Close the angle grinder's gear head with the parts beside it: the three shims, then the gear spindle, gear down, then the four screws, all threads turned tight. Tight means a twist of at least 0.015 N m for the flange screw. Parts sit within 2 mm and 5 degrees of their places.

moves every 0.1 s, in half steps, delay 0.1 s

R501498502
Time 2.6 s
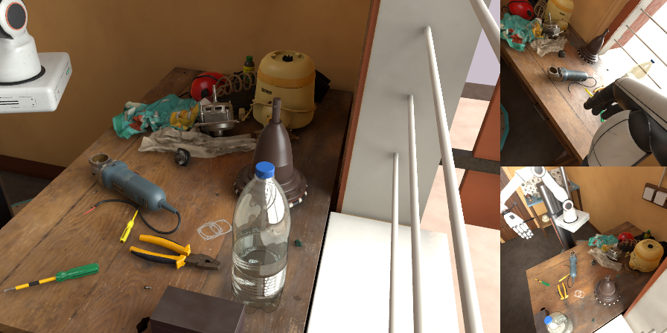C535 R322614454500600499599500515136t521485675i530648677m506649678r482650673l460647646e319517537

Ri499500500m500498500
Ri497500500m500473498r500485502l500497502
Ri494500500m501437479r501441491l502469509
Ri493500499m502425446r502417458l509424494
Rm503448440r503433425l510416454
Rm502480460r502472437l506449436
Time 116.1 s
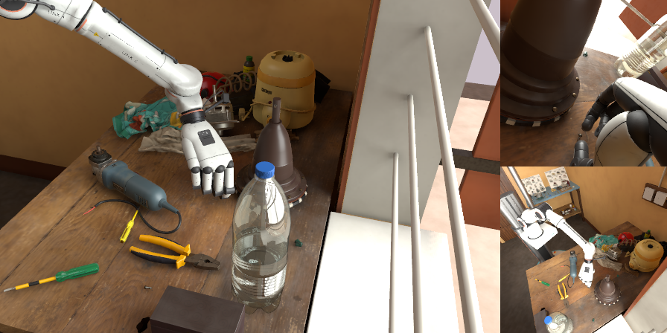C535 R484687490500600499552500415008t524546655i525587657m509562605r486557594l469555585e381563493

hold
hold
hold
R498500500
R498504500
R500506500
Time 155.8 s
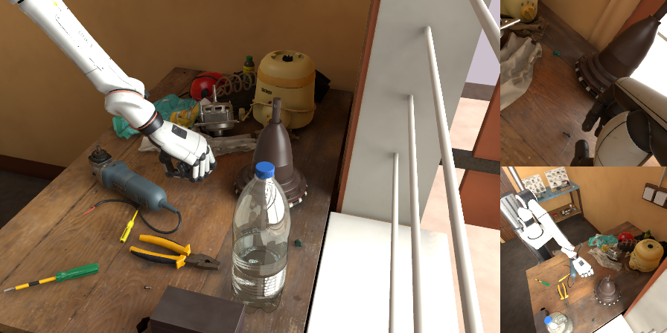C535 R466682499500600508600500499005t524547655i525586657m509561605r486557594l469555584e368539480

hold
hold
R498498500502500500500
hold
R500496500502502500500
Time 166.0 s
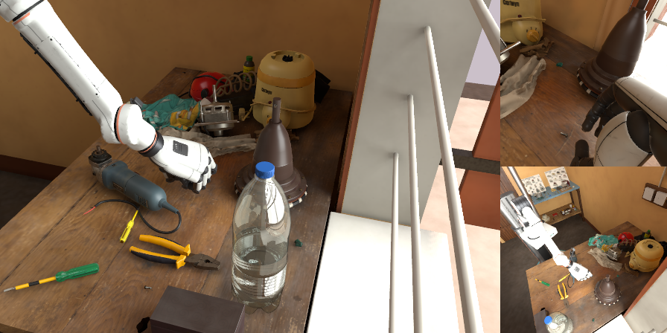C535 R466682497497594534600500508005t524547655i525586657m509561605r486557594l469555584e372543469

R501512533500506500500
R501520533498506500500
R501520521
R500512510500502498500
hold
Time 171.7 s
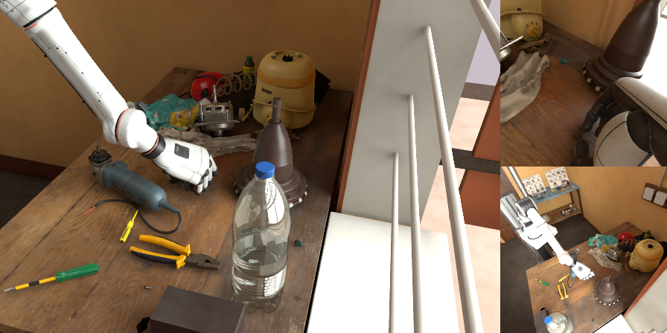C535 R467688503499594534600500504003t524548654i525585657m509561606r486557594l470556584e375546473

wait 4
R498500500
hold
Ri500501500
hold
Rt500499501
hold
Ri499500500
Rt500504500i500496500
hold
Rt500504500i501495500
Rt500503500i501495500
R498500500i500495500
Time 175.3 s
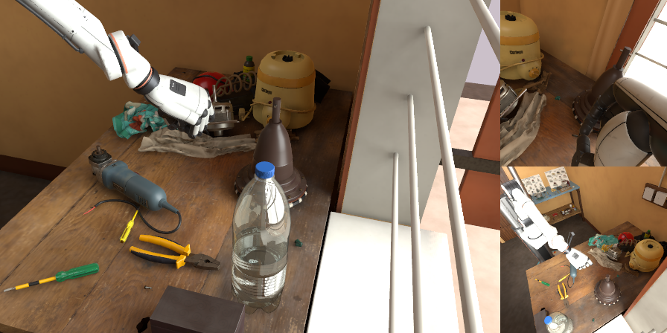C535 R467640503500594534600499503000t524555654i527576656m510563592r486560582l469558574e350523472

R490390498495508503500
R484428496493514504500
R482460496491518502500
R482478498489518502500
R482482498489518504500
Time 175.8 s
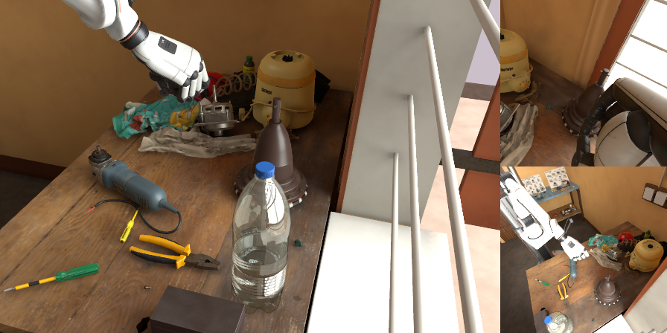C535 R463623502503596529599500489000t524555654i527576656m510563592r486560582l469558574e336516474

R480488497489518504500
R480492497489520504500
R478492497489522504500
R474494496486526505500
R468496495482534508500
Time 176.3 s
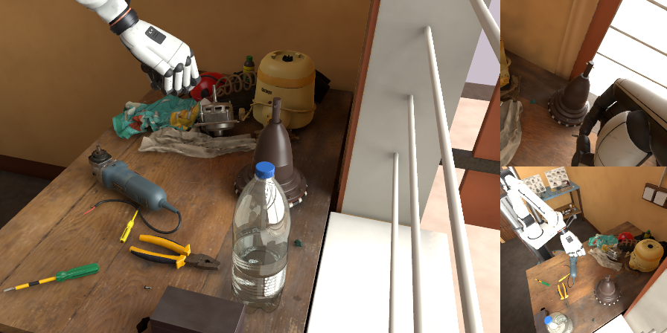C535 R458621501504598519595502468000t524555654i527576656m510563592r486560582l469558574e331514477

R466496494479540510500
R463494493479546512500t501504499i500497499
R455496490477554517500
R451498489477560521500
R453500489478560524500
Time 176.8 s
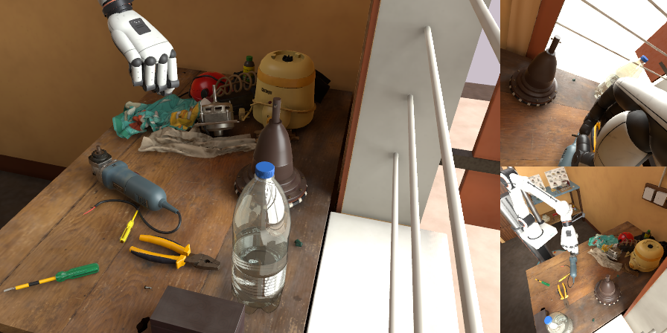C535 R446621498496600501569504428000t525556655i526576657m510563592r486560582l469558574e333516483

R454500487481560528500
R450500484485562531500
R448502484490564533500
R446502483494566536500
R445502479498566536500
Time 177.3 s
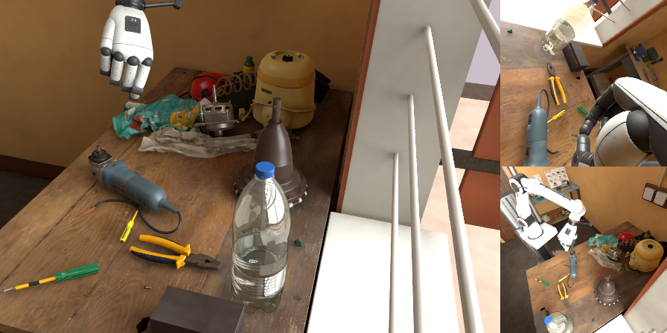C535 R431620494469595501515506401000t525556655i526576657m510563592r486560582l469558574e349525489

R444504477502566537500
R442504474508566537500
R442504474511566533500
R441506472515566532500
R437506471519568531500
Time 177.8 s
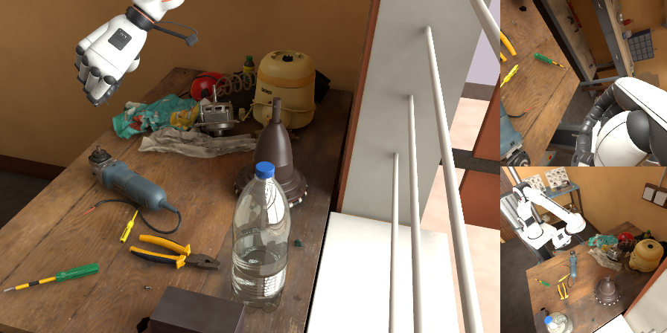C535 R415621489453582533453508412000t525556655i526576657m510563592r486560582l469558574e361532481

R435504471524568528500
R435504472525566524500
R430506473528566521500
R430508473531566517500
R428530475532566514500
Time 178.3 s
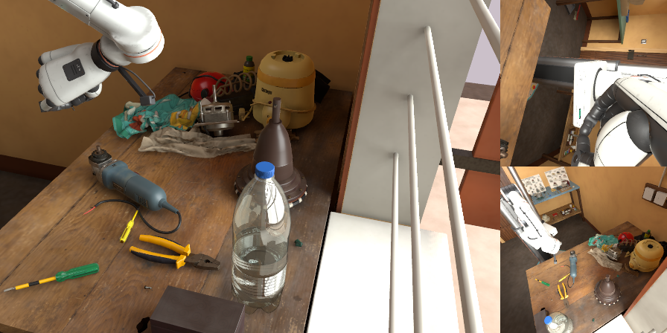C535 R399622485474559576409510461000t525556655i526576657m510563592r486560582l469558574e355527464

R433558478529560509500
R456596488518538504500
R479630493508516502500
R496644499
R498646500
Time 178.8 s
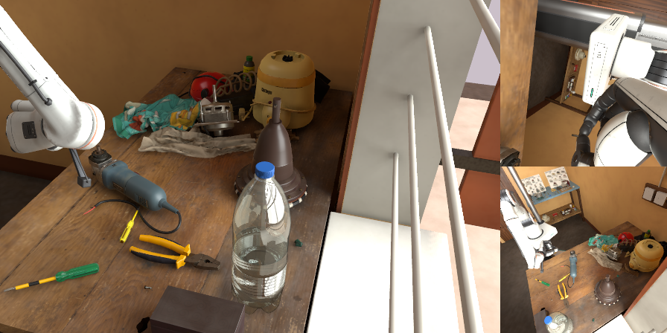C535 R391649482496544590401510491000t525556655i526576657m510563592r486560582l469558574e362535451

R498638500
R496626499
R496600499
R498568500
R499534498
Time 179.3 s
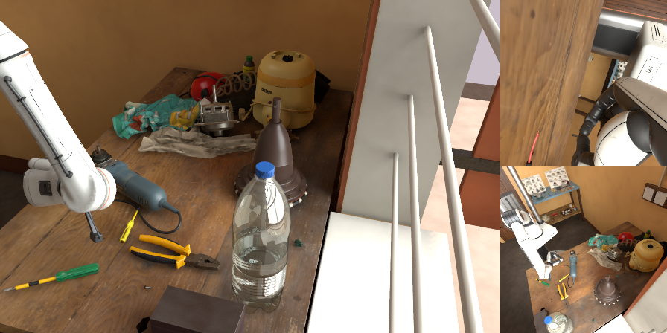C535 R390680482496545589401509491000t525556655i526576657m510563592r486560582l469558574e376555447

R500510500
R498498500496502499500
Rt501502499
Ri500497499m499500502r500499502l501499502
R502500500498496508500t500502499m499500503
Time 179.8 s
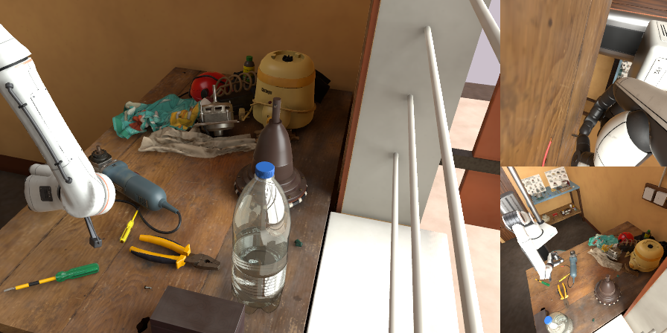C535 R390682482497546589401510492000t525556655i526576657m509563592r486560582l469558575e376555446

R502502500497490514500m500500503r500499503l501499502
R502504500497492512500m500500503l500500502
hold
R498502501
R496502501
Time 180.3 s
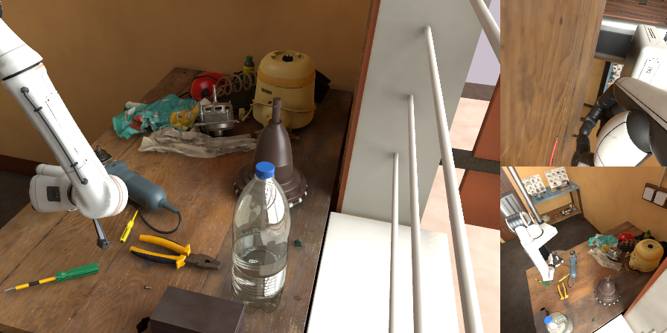C535 R391682482489547587401502487000t525556655i526576657m509562596r486559585l469557578e379559448

R498502501
R498502500
R498502500
R498502500
R500502500
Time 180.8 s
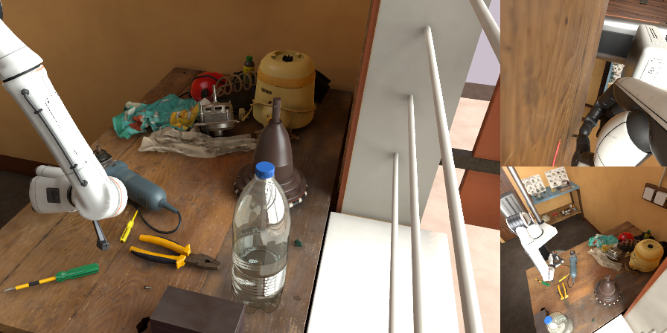C535 R391683482490547588401502487000t525556655i526576657m509562596r486559585l469557578e379560448

R498498500
hold
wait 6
R500500500
hold
R498500501
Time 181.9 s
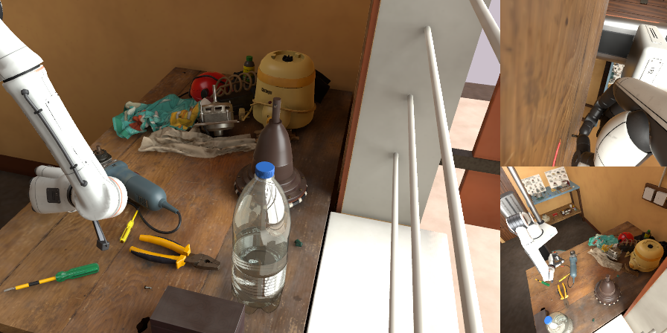C535 R391684482490547588401502487000t525556655i526576657m509562596r486559585l469557578e379560448

R498502501
hold
hold
hold
Ri501496498
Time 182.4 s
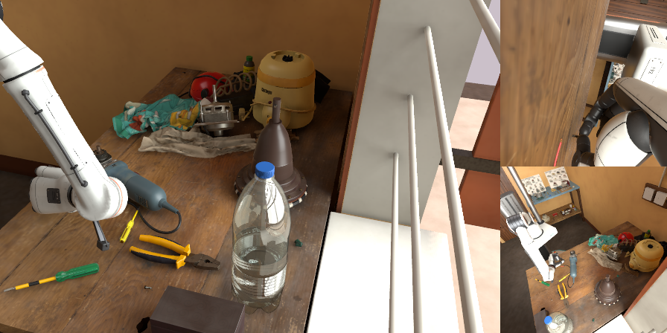C535 R391684482490547587401502487000t524556655i526576657m509562596r486559585l469557578e379560448

Rt501503499m500500499r499500499l501500499
Rm500500498r499500498l501500498
Rm500501497r500501497l501501498
Rl500501498
Rm500501498r500501498
R498502500
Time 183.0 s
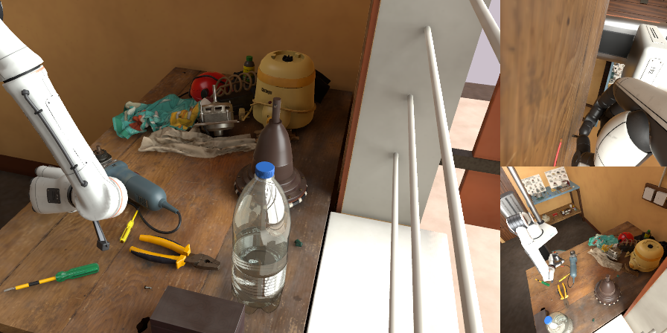C535 R391684482490547587401502487000t524556655i527576657m509563593r486560583l469558575e379560448

hold
hold
R498502501
hold
hold
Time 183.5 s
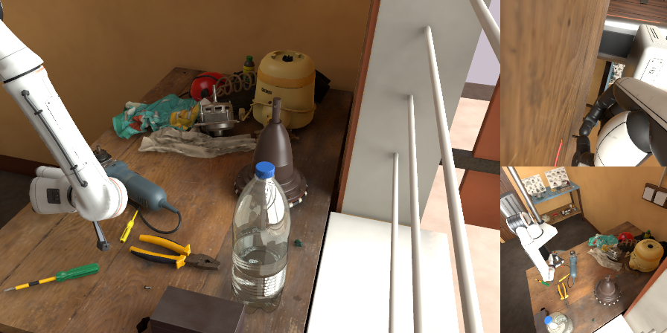C535 R391684482490547587401502487000t524555655i527576657m509564592r486560582l469558575e379560448

R498502500
hold
hold
hold
hold
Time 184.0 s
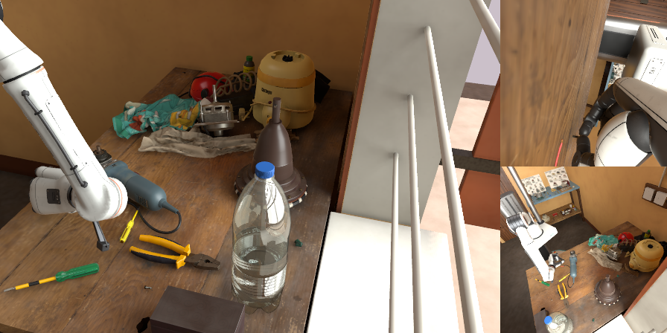C535 R391684482490547587401502487000t524555655i527576657m509564592r486560582l469558575e379560448

R498500500
hold
R498498500498500500500
R498498500495500497500
R498500501491500496500t502504498
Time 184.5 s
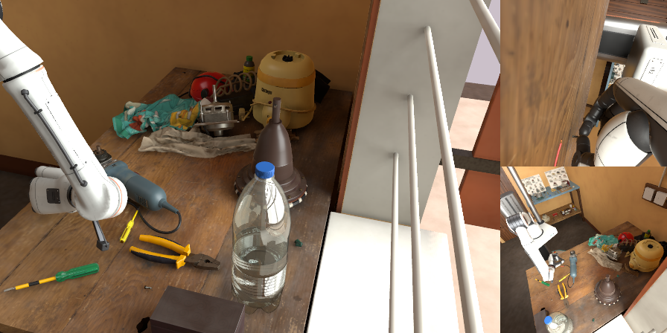C535 R391684482490549587401503487000t524555655i527575657m509564592r486560582l469558575e379559448

R498500501483502494500t501503499i500497499m500499501r500500501
R498498501477502493500i500497498m500499502r500499502l501499502
R497496503471502491500t501503498m500499502
R497498505469504491500m500500502r500499502
R497498505469504491500m500500502l501500501
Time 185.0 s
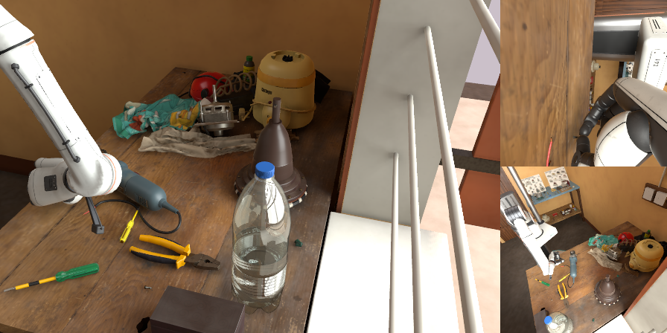C535 R391685482497568574401507489000t524555655i526576657m509562594r486559584l469557576e373547454

R497498503469502491500m500500502
R499498504473502492500r500500501
R499498504477502493500
R498500501484502496500
R498500501492500498500
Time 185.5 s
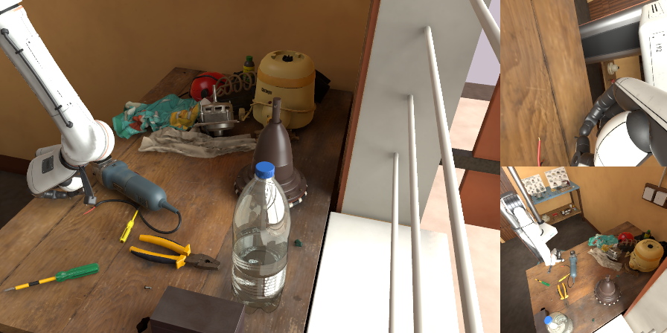C535 R391685482504583556401512489000t524555655i526576657m509562596r486559586l470557577e367538462

hold
R498500500
hold
R498492500t502505498i501496499m500500499r499500499l500500499
R498474500m500501498r499501498
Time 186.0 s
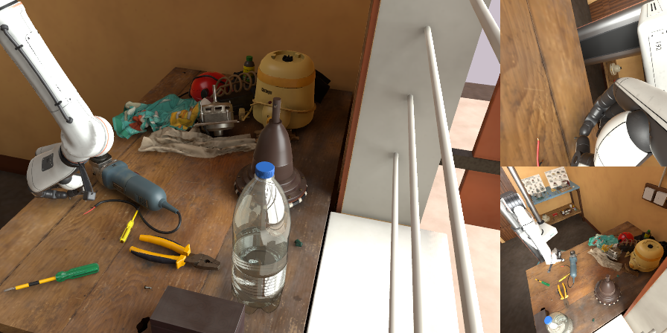C535 R391685482504583555401512489000t525555655i526576657m509562595r486559585l470557577e367537462

R498466500t501504499i500497499
R498480500t500503499i500497498m499500500
Rm500499502r500500501l501500501
hold
hold
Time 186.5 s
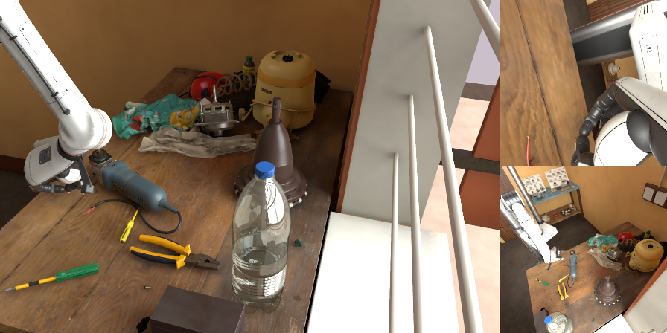C535 R391680482504583555401512489000t525555655i526576657m509562595r486559585l470557577e364535462

R500498500
hold
R500498502
R500500502
hold
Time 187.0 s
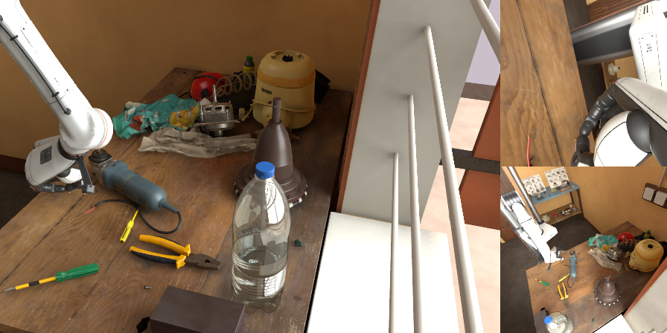C535 R391680482504583555401512489000t525555655i526576657m509562596r486559585l470557577e364535463

hold
hold
R510482517491502502500
R527464535478502505500
R541448555467500509500
R549442565461500509500
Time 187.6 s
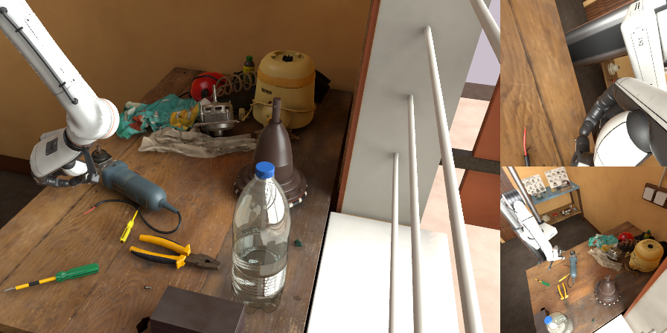C535 R395676487502589546401508489000t525555655i526576657m509562596r486559585l470557577e362533470

R550442567461500509500i501496498
R547450562465500510500t501503498m500501499r500500499l500500499
R535474545475502509500t501504498m500501498r500500498
R520496527485502505500m500501498l500501498
R506504510m500500498r500501498
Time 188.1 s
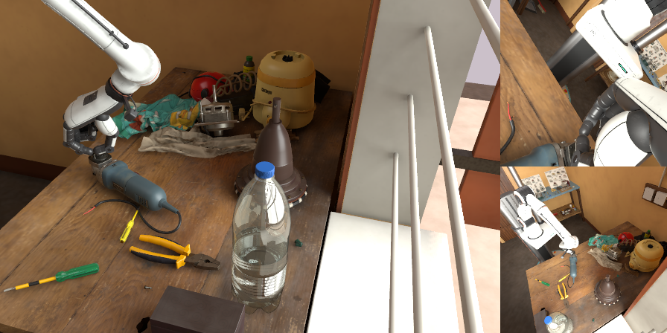C535 R406664501493598516401495489000t525555655i527576657m509563594r486559584l469557576e366537484

R500500502
Rt500503499i500497499m500500501r500501500l501500500
Rr500499502l501499501
Ri500497498m500500503l501499502
Rr500499502
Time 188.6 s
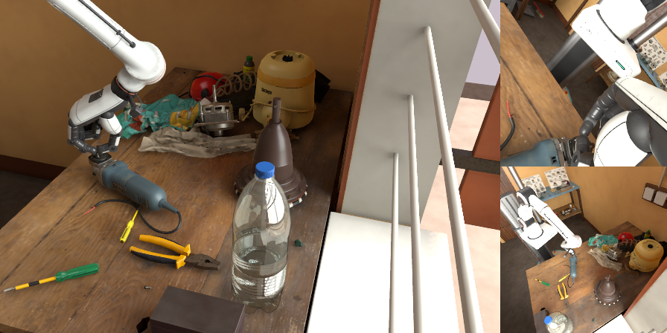C535 R407665502493599515401495489000t525556655i526576658m509563594r486559584l469558576e366537484

R499500498
hold
hold
R499498498
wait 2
R496508501
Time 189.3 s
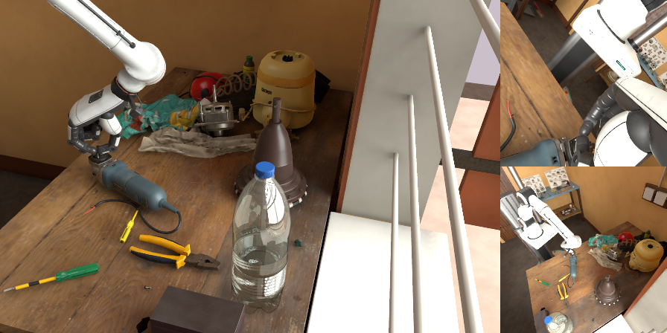C535 R407665501493599515401495489000t525555655i526576657m510563596r486559585l470557577e366537484

R496518501
R498514501
hold
hold
hold
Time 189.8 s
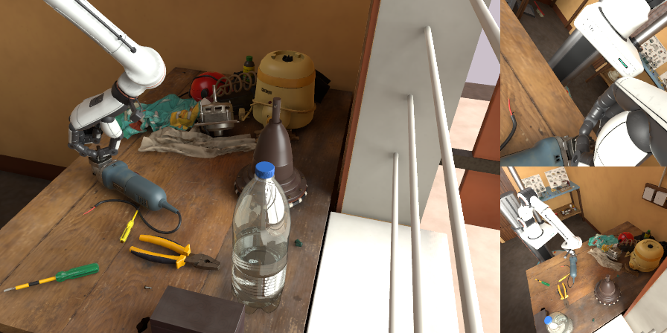C535 R406668502493599515401495489000t525555655i526576657m510563596r486559585l470557577e367538485

hold
R499500498
R499502498
hold
R498502500
R498502500
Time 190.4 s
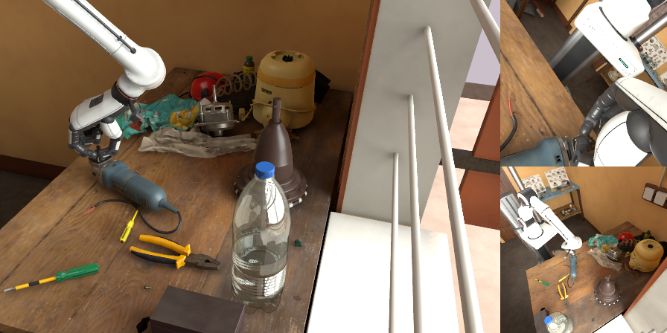C535 R406668502493599515401495489000t525555655i526576657m510563596r486559585l470557577e367539485

R498502500
hold
R499502498
R499502498
R498504500
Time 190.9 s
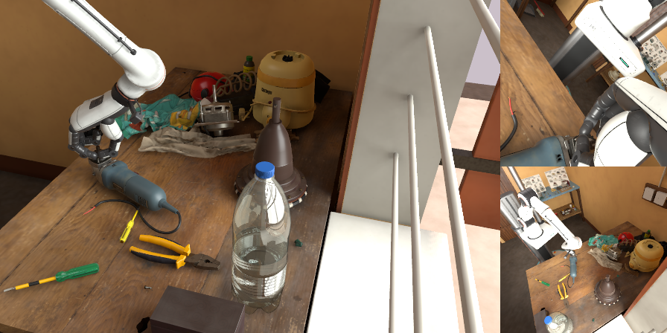C535 R406669502493599515401495489000t525555655i526576657m510563596r486559585l470557577e367539485

R498498500
hold
hold
hold
hold
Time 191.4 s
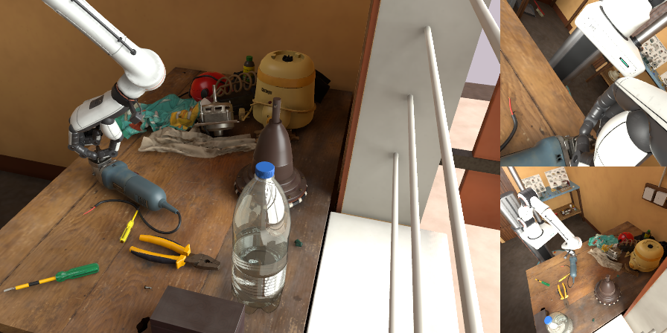C535 R406669502493599515401495489000t525556655i526576657m510563596r486559585l470557577e367539485

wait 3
R499500498
hold
R500500500
hold
hold
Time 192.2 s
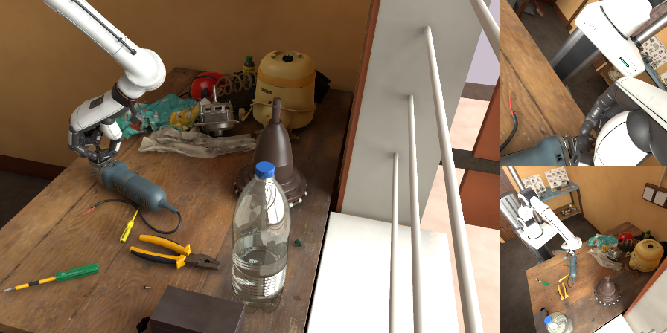C535 R406669502493599515401495489000t525556655i526576657m510563596r486559585l470557577e367539485

hold
hold
Ri501496498
R496500499m500500499r500500499
Rt501504498i501495498r500501498l500500499
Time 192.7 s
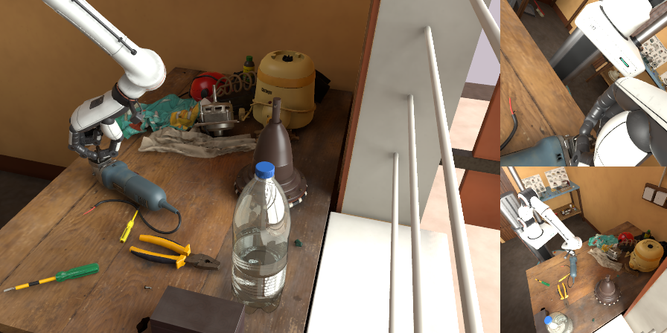C535 R406669502493599515401495489000t525556655i526576657m510563596r486559585l470557577e367539485

R499500498m500500497r500501497l500501498
hold
Rl501501498
Rm500501499r499501499
hold
hold
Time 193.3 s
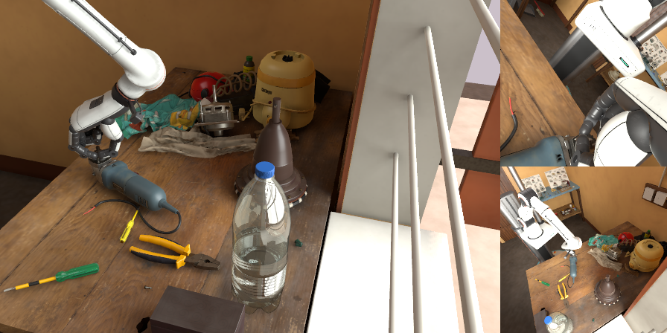C535 R406669502493599515401495489000t525555655i526576657m510564592r485560582l469559574e367539485

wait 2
R498496500
R498494500
R498492500t501503499i501496498
R499492498t500502499i500497498m499499501r500499501l500499501
Rm499499503r500499502l501499502
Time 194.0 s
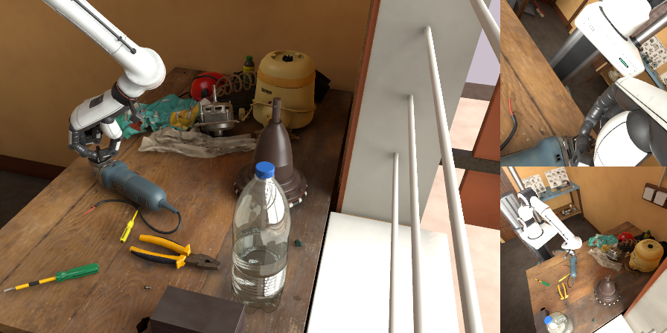C535 R406668502494599515401495489000t525555655i527575657m510564592r485560582l469559574e367538484

Rr500499503l501499503
R498498500m500500503
hold
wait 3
R498500500
R498502500
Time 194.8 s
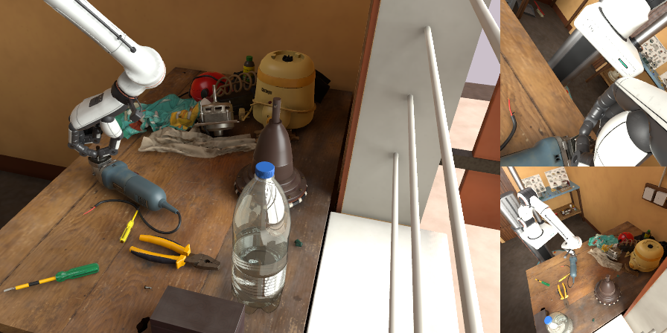C535 R406668502493599515401495489000t525555655i526575657m509562596r486559585l470557577e367538484

hold
R499502498
hold
R498502500
hold
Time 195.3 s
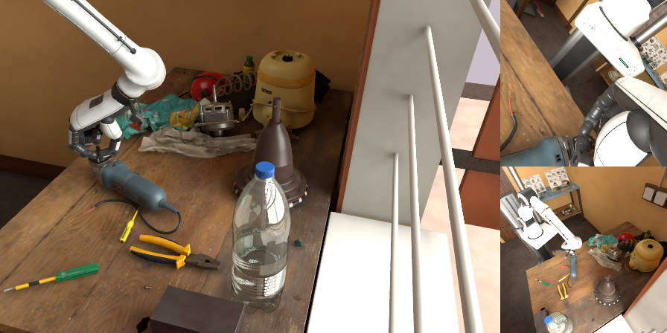C535 R406668502493599515401495489000t525555655i526575657m509562596r486559585l470557577e367539485

R498502500
hold
hold
hold
hold
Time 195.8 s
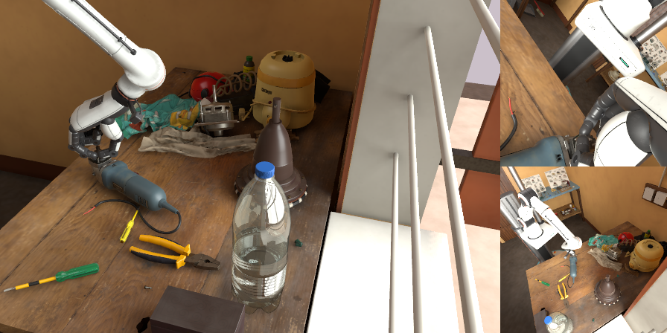C535 R406669502493599515401495489000t525555655i526576657m509562596r486559585l470557577e367539485

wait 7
R496498499
R496500499
hold
hold
R500498498
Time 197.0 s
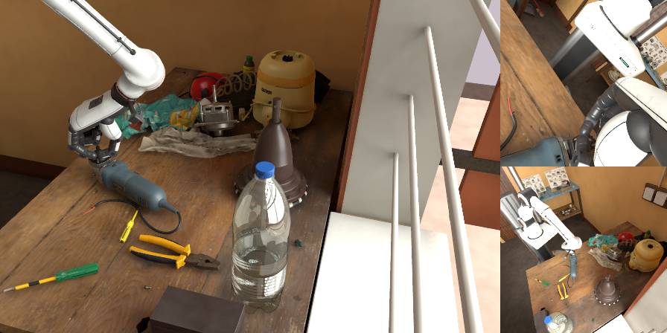C535 R406669502493599515401495489000t525555655i526576657m509562596r486559585l470557577e367539485

hold
R500500498
hold
hold
R500500500
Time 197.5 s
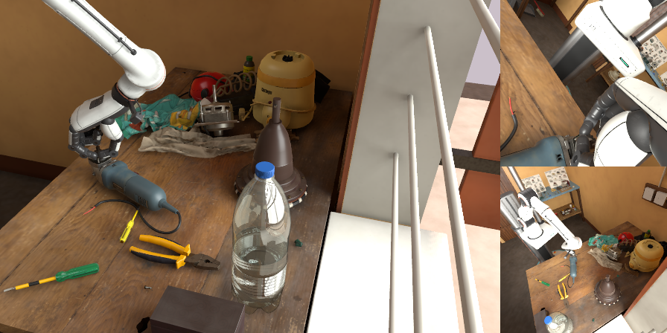C535 R406669502493599515401495489000t525555655i526576657m509562596r486559585l470557577e367539485

hold
R498500501
hold
R496498499t501503498
Rt501503499
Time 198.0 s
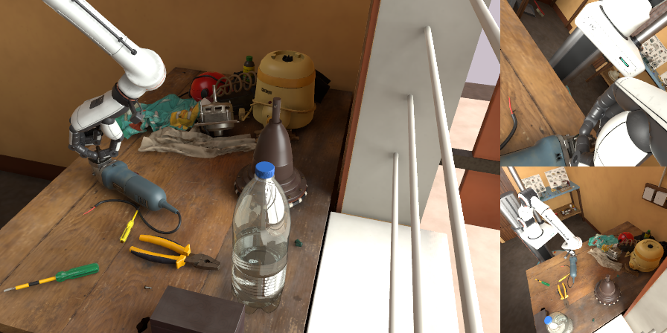C535 R406669502493599515401495489000t525555655i526576657m509562596r486559585l470557577e367539485

R496500499
R497500497
hold
hold
R499500498
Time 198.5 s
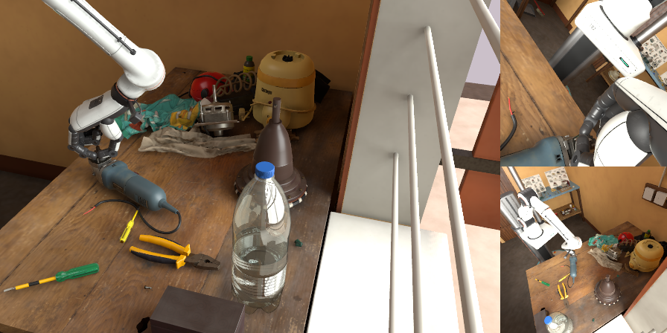C535 R406669502494599515401495489000t525555655i526576657m509562596r486559585l470557577e367539485

Ri501496498
R501500496t500503499m500500499r500500499l500500499
R500500498t500504499i501495498m500500498r500501498l500501498
Rt500504498m500501497r500501497
Rl501501498
